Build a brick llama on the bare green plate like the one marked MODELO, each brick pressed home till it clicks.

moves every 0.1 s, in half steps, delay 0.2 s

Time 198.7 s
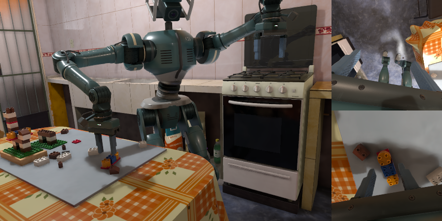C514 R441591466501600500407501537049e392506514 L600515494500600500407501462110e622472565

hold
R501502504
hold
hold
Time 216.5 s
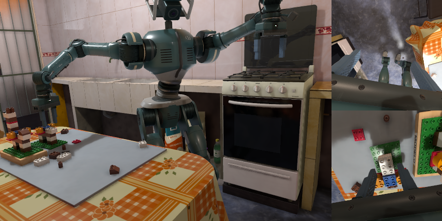C514 R359574526501600501456501410049e383489590 L600515494500600500407501462110e622471565

R512494444498462501500
R514500443500462500500
R513502441500460500500
R513504441500460500500
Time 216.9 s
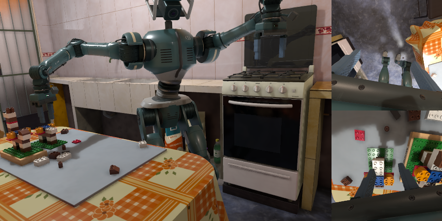C514 R362570516501600500482501402049e380490583 L600515494501600500407501462110e622471565

R513506441500462500500e487514451
R512510444500462500500e489520457
R513512445498462501500e491518456
R512514448498462501500e493510449
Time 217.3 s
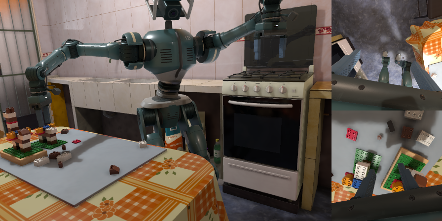C514 R364571506500600501508501400049e378491574 L600515494500600500407501462110e622471565

R512518448500462500500e495508448
R512522448500462500500e496510448
R511526451500462500500e498514451
R509528453500460500500
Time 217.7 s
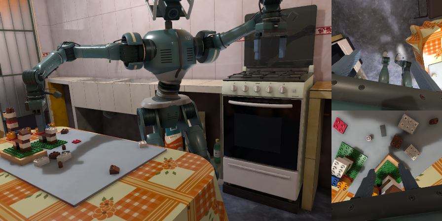C514 R367575493500600501539501408049e376495561 L600515494500600500407501462110e622471565

R510532455498460501500
R509538458498462501500
R508544460500464500500
R509550464500464500500
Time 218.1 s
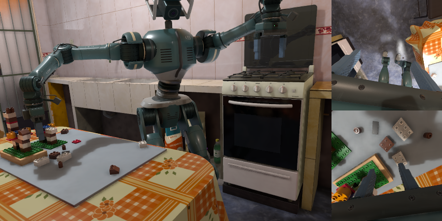C514 R369581483500600500564500423049e377497550 L600515494500600500407501462110e622471565

R507550474500472500500
R503546481500480500500
R503528490500490500500
R501510497
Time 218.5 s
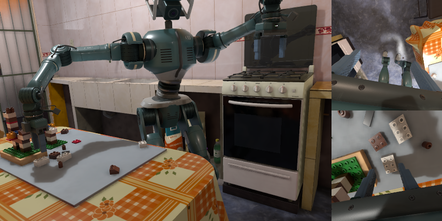C514 R371592476500600501580500440049e379499539 L600515494500600500407501462110e622471565

R498500501498500501500
hold
hold
R500514500
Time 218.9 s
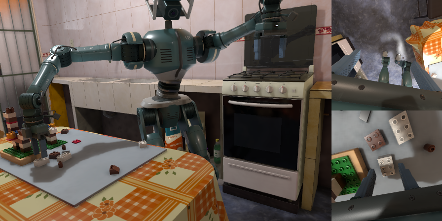C514 R371594475500600500582500442049e379499538 L600515494500600500407501462110e622471565

R500530500500498500500
R501534497
R501530497
R500518500
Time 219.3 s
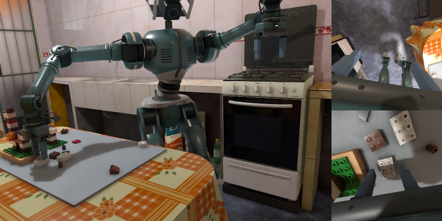C514 R371598475500600500582500443049e380500535 L600515494500600500407501462110e622471565

hold
hold
R500498500500500500460
R500498500500500500460
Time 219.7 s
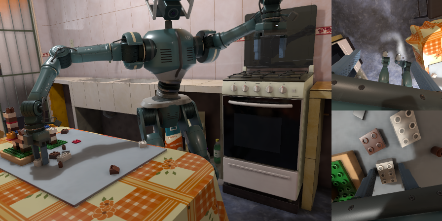C514 R371601475500600500582500443049e381500534 L600515494500600500407501462110e622471565

R500500500500500500460
R500500500500500500463
hold
hold
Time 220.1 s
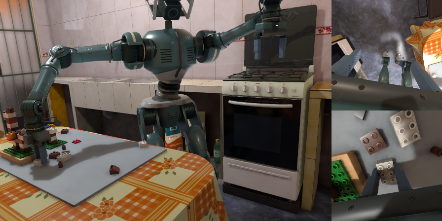C514 R371601475500600500582500443031e381500534 L600515494500600500407501462110e622471565

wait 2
R501472504500504500500
R503440512500510500500e486494551
R502418527500520500500e480494575
R501412540502530499500
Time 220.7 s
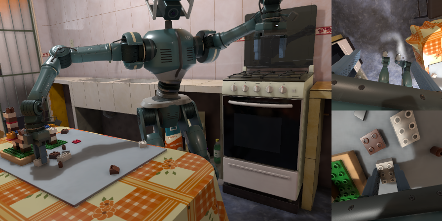C514 R371597476500600500581500442030e379499539 L600515494501600501407501462110e622471565

R500418549502536499500
R499430552500538500500
R498440555500538500500
R494446556502538499500
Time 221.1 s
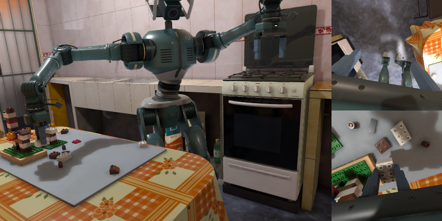C514 R371580484500600500566500425030e376496556 L600515494500600500407501462110e622471565

R488454556502538499500
R483462556500538500500e506492560
R478468558500538500500
R473474558499538498500
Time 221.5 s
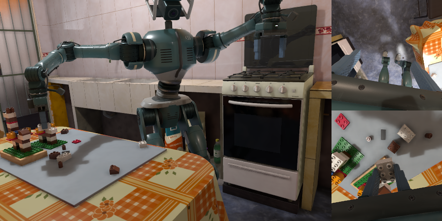C514 R369569496500600500543500410030e377493570 L600515494500600500407501462110e622471565

R468482560501540497500
R464488562502538499500e514496551
R460496563500538500500
R456502563500538500500
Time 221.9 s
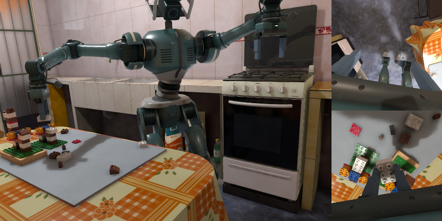C514 R363564509501600500515500401030e380491581 L600515494500600500407501462110e622471565

R450508565501538502500
R448512564501536502500
R446516564500538500500e511510528
R446518564500538500500e510514524
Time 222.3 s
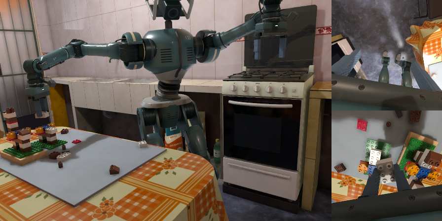C514 R353564522500600500487500401030e383490589 L600515494500600500407501462110e622471565

R451526560500538500500e507514519
R457532549501536502500e504514511
R473548530501526502500
R490558513500514500500
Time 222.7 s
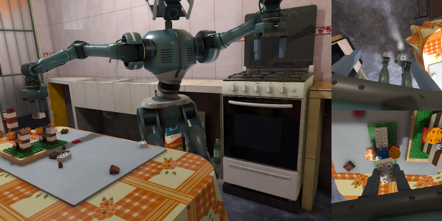C514 R342569535501600500460500408030e384493594 L600515494500600500407501462110e622471565

R497556503
R498542501
R500524500
hold
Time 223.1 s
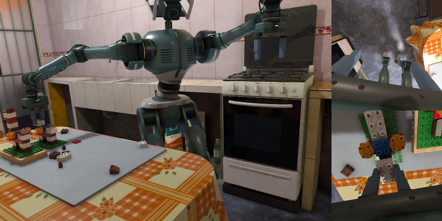C514 R340580538501600500451500413030e383498592 L600515494500600500407501462110e622471565

hold
hold
R507502495
R512504491
R510506492
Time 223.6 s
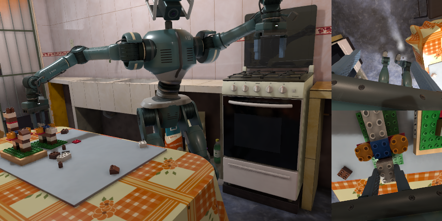C514 R340582538500600500451500413030e383498592 L600515494500600500407501462110e622471565

R503506497
R500508500
R500510500
R500512500e499512498
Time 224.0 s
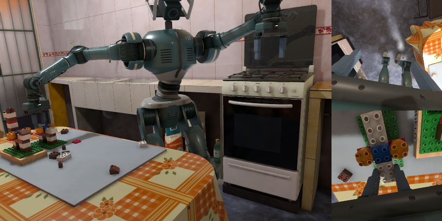C514 R341584537500600500451500413030e383499591 L600515494500600500407501462110e622471565

R500516500e499512498
R500522500e499510496
R500524500e499514496
hold
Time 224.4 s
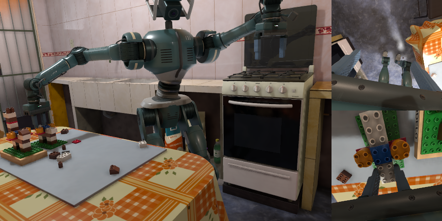C514 R341585537500600500451500413030e383500591 L601515494500600500407500462110e622471565

R500526500
hold
hold
R500512500
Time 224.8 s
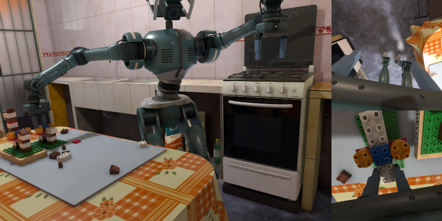C514 R341585537500600500451500413030e383500591 L601515494500600500407500462110e622471565

R500502500502500499510
R500500500500500500508
hold
hold
hold
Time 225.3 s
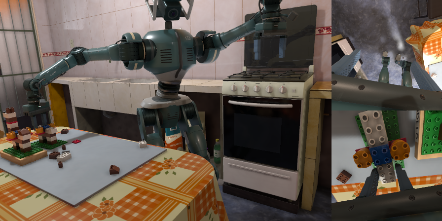C514 R341585536500600501451501413038e383500591 L600515494501600500407501462110e622471565

hold
R500470500
R503442497500498500511
R519432484500494500500e506466510
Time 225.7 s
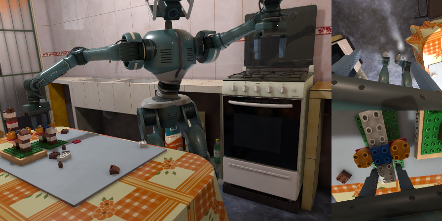C514 R341583537500600500451500413038e383499592 L600515494501600500407501462110e622471565

R541444467502490499500e504472505
R561472448502488499500e496486491
R576500436500488500500e492492480
R582514429500486500500e487502473
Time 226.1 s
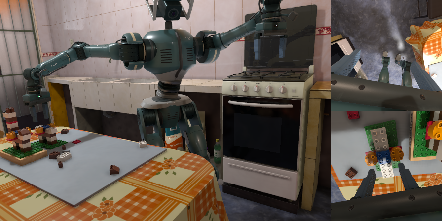C514 R347572532500600501456501410049e384493593 L600515494500600500407501462110e622471565

R583516428500486500500
R582516429499486498500
R584520430499486498500
R584516430500486500500e483512442
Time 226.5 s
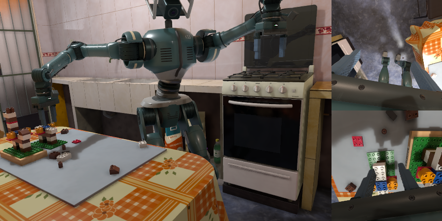C514 R367575515500600501466501406049e380493584 L600515494500600500407501462110e622471565

R584516430500486500500e484516433
R582516431499486498500e486516428
R583516428497486499500e489510423
R582516431498488501500e494512414
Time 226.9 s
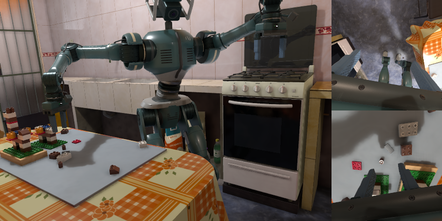C514 R385578501500600501476501403049e377495569 L600515494501600500407501462110e622471565

R586516429500488500500e498512408
R584516430499486498500
R583516428499486498500
R582516431500486500500
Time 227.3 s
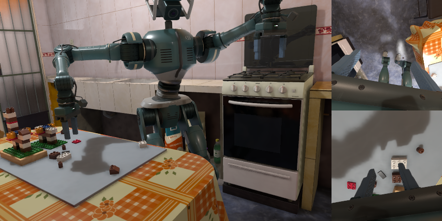C514 R403582486500600501486501401049e377498550 L600515494501600500407501462110e622471565

R582516431500486500500
R582516431499486498500
R582516431499486498500
R581516433498488501500
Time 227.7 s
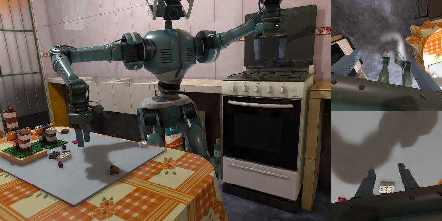C514 R421585471500600501496501400049e383500528 L600515494501600500407501462110e622471565

R583516433498488501500
R583518433500486500500e563510415
R576520437499486498500e565510425
R559526449497490499500e555510444
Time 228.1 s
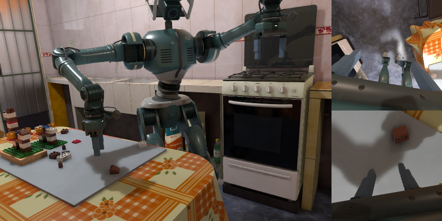C514 R438589457500600501506501400049e395503509 L600515494501600500407501462110e622471565

R538530470500494500500
R518520484
hold
hold
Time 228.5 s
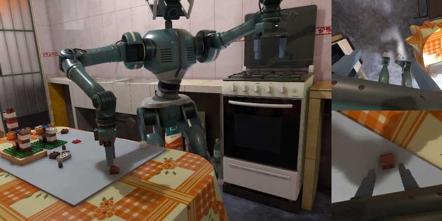C514 R448594449500600501512501401049e405505500 L600515494501600500407501462110e622471565

hold
hold
R502514499
R504530499500502500500
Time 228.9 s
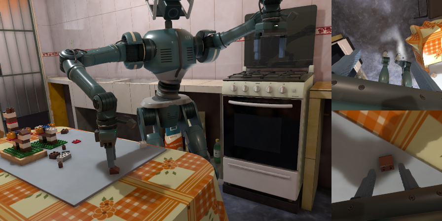C514 R448594449500600501511501401049e404505500 L600515494500600500407501462110e622471565

R503536501
R501530502
R500518500
hold
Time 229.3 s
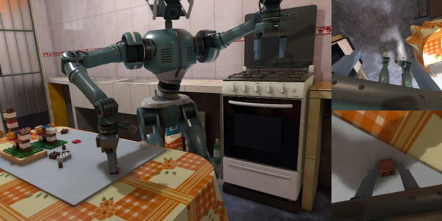C514 R448601449500600501510501401049e406508499 L600515494500600500407501462110e622471565

hold
R500500500498500501460
R500500500498500501460
R500500500500500500460
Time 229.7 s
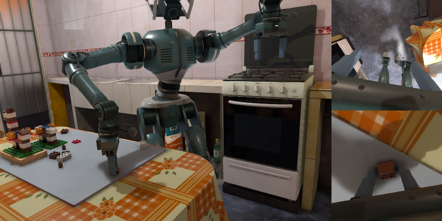C514 R448601449500600500511500401048e407508499 L600515494500600500407501462110e622471565

R500500500500500500461
hold
hold
hold
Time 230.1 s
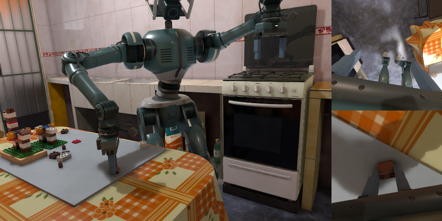C514 R448602449500600500511500401030e407508499 L600515494500600500407501462110e622471565

hold
R495470504
R487440511500504500500
R464430529500508500500
R443440551502512499500
R424456564501514497500
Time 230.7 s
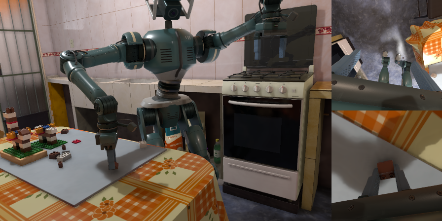C514 R446593451500600500509500400030e401504503 L600515494500600500407501462110e622471565

R418474571500516500500
R415484574500516500500
R415484574500516500500
R414482575502518499500e456492606
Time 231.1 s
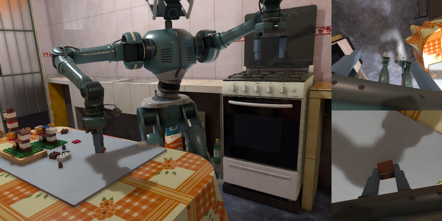C514 R431585465500600500498500400030e386501522 L600515494500600500407501462110e622471565

R416484576502518499500e462494605
R418484575500516500500e473494605
R417484574500516500500e480492607
R417484574500516500500e491494607
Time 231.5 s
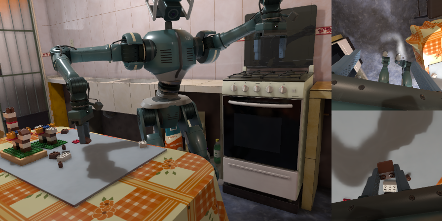C514 R414582479501600500487500401030e379499539 L600515494500600501407501462110e622472565

R415484574502516499500e498490604
R415484574503516501500e505486595
R415484574501518502500e512488594
R416484576500518500500e517488586
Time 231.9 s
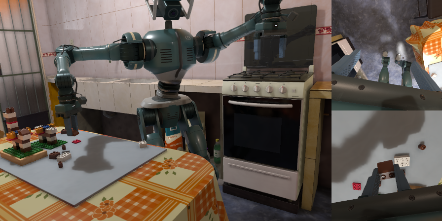C514 R394578496502600499474500404030e377497568 L600515494500600500407501462110e622471565

R416482576500516500500e520486578
R415484574500516500500e522488567
R418488571500516500500e522494560
R427494565502514499500e519502548
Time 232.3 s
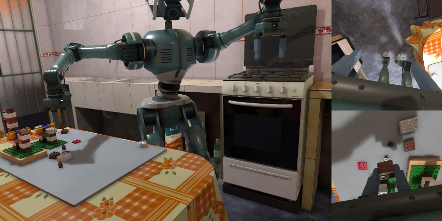C514 R378575510501600499463500407030e380494582 L600515494500600500407501462110e622471565

R440506554500512500500
R459522538501508502500
R478526520501504502500
R492520507
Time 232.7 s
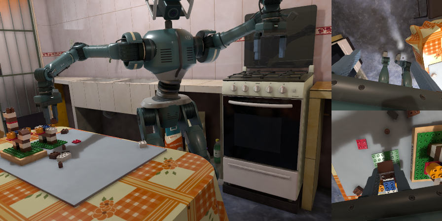C514 R362574525502600499453500412030e384495593 L600515494500600500407501462110e622471565

hold
hold
hold
R499506498
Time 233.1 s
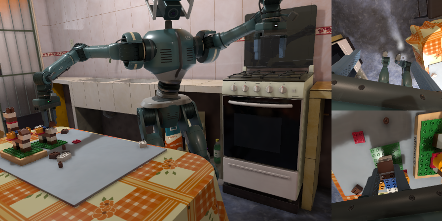C514 R360578527501600499452500412030e384495593 L600515494500600500407501462110e622471565

R499510498503500501500
R500512500
R500512500
R500514500
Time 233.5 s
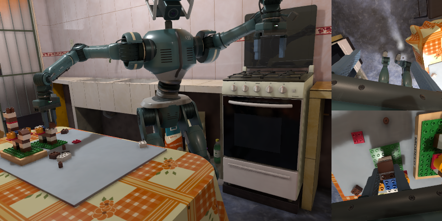C514 R360579526501600500452501412030e383495592 L600515494500600500407501462110e622471565

R500516500e497496493
R500522500e496492489
R500524500e495492487
Re496498491
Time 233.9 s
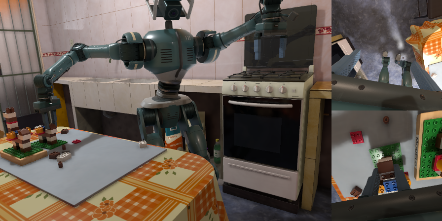C514 R360581527500600500452500412030e383495591 L601515494500600500407500462110e622471565

R500524500
hold
hold
R499512498499500498500
R499504498499500498510
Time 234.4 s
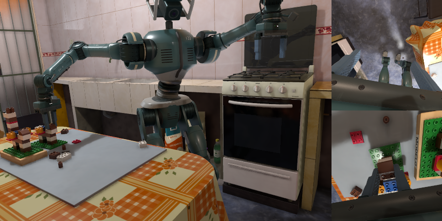C514 R360581527500600500452500412030e382493589 L601515494500600500407500462110e622471565

R500500500499500498508
hold
hold
hold
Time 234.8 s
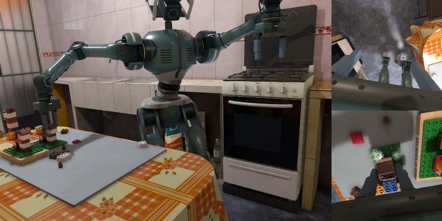C514 R360581527501600500452501412038e383493590 L600515494501600500407501462110e622471565

hold
R501472497
R504448490500500500505
R516452466500496500500
R531476436500492500500e484498459
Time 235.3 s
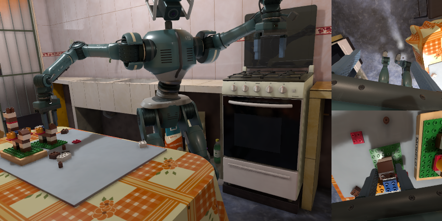C514 R360579526501600500452500412038e383492590 L600515494501600500407501462110e622471565

R537512419500492500500e476516439
R540540415500490500500e474524422
R540552415500490500500e476526413
R540554415500490500500e482524410
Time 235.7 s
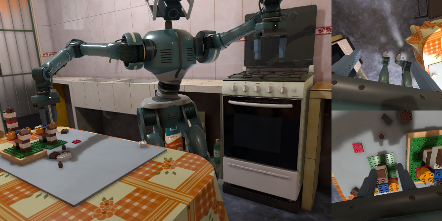C514 R367575513501600500456501410043e379492579 L600515494500600500407501462110e622471565

R537556419498492501500e488522410
R535556426498492501500e494520414
R527550444500494500500e498516425
R516542466500496500500e501510448
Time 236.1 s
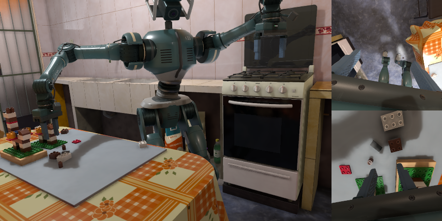C514 R375587495501600500462500407043e376497559 L600515494500600500407501462110e622471565

R507524484
R502510495
hold
hold
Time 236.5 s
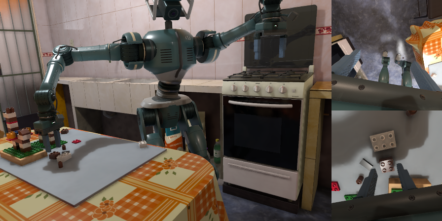C514 R378594489501600501465501406043e377498552 L600515494501600500407501462110e622471565

R500514500
R500528500
R500534500
R500528500
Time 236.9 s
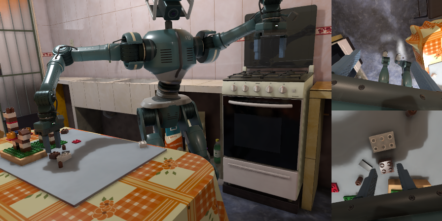C514 R378596489501600500465501406043e377499550 L600515494500600500407501462110e622471565

R501518502
R501506502
hold
R499498498500500500460
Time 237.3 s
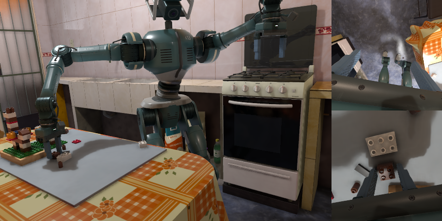C514 R378601489501600501465501406043e377499547 L600515494500600500407501462110e622471565

R500500500500500500460
R500500500500500500460
hold
hold
